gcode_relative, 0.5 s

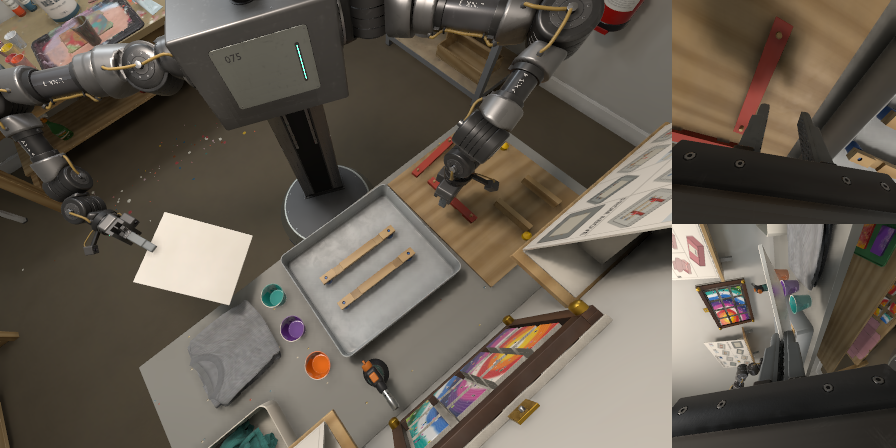R 384 -450 200, 63 71 -31, -14 -29 -95, 3. L 417 383 91, 0 0 -100, 60 -80 0, 36. Base. Camera 757 89 915, -39 -4 -92, 22 97 -14

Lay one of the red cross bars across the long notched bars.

T1 G91 G1 X0.0 Y0.0 Z0.0 A0.0 B0.0 C0.0 S0.2
T2 G91 G1 X-9.0 Y34.1 Z-19.0 A0.1 B0.1 C-10.6 S35.9
